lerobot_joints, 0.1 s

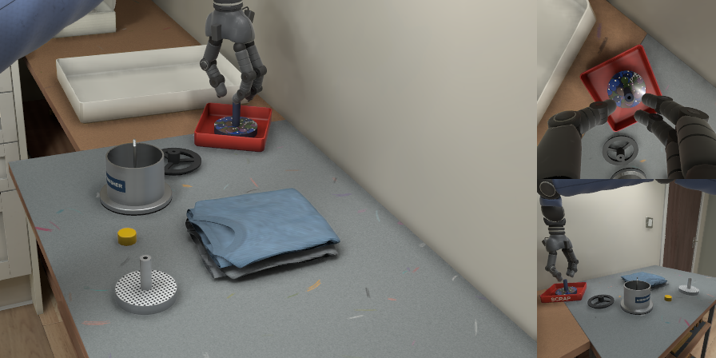R joints 115 5 -129 61 -72 36 -134, 981 -59 102, 2 -7 -100, 11 -99 7, 35, tips 0 -28 177, 15 34 178, -15 24 177. Torso joints 514. Camera -198 -1181 776, 67 57 -48, 67 -74 5
{"j1.pos": 115.1, "j2.pos": 4.7, "j3.pos": -129.4, "j4.pos": 60.8, "j5.pos": -72.3, "j6.pos": 35.6, "j7.pos": -133.9, "grip.pos": 23, "thumb_x.pos": 0.0, "thumb_y.pos": -28.1, "thumb_z.pos": 176.7, "index_x.pos": 15.2, "index_y.pos": 34.0, "index_z.pos": 177.9, "middle_x.pos": -15.2, "middle_y.pos": 24.4, "middle_z.pos": 177.3, "t1.pos": 513.9}

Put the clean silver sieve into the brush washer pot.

{"j1.pos": 119.2, "j2.pos": 9.9, "j3.pos": -126.1, "j4.pos": 70.2, "j5.pos": -70.1, "j6.pos": 29.7, "j7.pos": -130.1, "grip.pos": 23, "thumb_x.pos": 0.0, "thumb_y.pos": -29.3, "thumb_z.pos": 176.8, "index_x.pos": 15.2, "index_y.pos": 28.8, "index_z.pos": 177.9, "middle_x.pos": -15.2, "middle_y.pos": 27.6, "middle_z.pos": 178.0, "t1.pos": 513.8}
